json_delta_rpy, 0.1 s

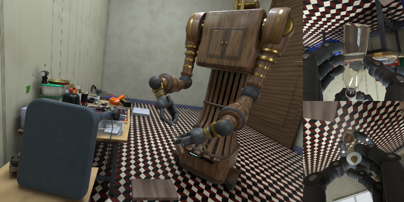R 439 -86 457, -1 62 -79, -94 26 22, 14, tips 0 -15 144, 23 11 146, 0 16 146, -23 -6 141. L 443 -26 373, 8 -81 -59, 99 0 13, 31, tips 0 26 144, 23 -23 146, 0 -23 146, -23 -23 146. Camera 1212 332 731, -79 -58 -20, -61 78 15

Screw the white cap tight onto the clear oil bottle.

{"right": {"position": {"x": 0.1, "y": 1.8, "z": -2.3}, "grip": 0.00}, "left": {"grip": 0.13}}
